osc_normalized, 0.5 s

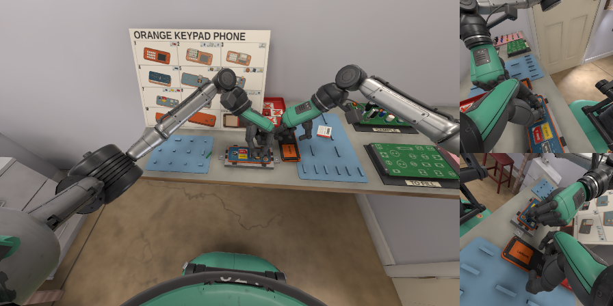R 505 -156 20, 0 -9 -100, -2 100 -9, 32, tips 16 15 108, 16 79 109, 6 44 74, -10 40 66, -22 39 59. L 432 -51 35, -42 -3 -90, -4 100 -1, 0, tips 15 -37 124, 16 -54 125, 6 -44 70, -10 -41 61, -21 -40 56. Base. Head 5 46. Camera 133 7 432, 59 6 -80, 8 -100 -1

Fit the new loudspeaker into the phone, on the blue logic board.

[0.000, 0.000, 0.000, 0.000, 0.000, 0.000, 0.34, 0.000, 0.000, 0.000, 0.000, 0.000, 0.000, 0.000, 0.000, 0.000, 0.000, 0.000, 0.000, 0.000, 0.000, 0.000, 0.001, 0.006, 0.017, 0.000, 0.000, 0.000, 0.90, 0.006, 0.020, -0.001, -0.003, -0.031, -0.004, 0.000, 0.001, 0.011, 0.000, 0.002, 0.015, -0.003, 0.001, 0.012, 0.000, 0.000, 0.000, 0.000, 0.000]
